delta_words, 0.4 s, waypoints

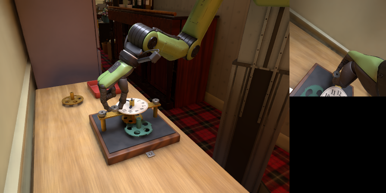R -91 292 517, 1 100 1, -91 1 -42, 9, tips 15 29 124, 15 63 125, 7 44 64, -10 42 56. Base. Camera 430, 0 44 90, 100 -1 0

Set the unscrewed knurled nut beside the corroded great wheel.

R left 22 down 43 near 30 ccw 4 tipleft 1 close 9t501513497i502487496m500500500r500500500 B500500500
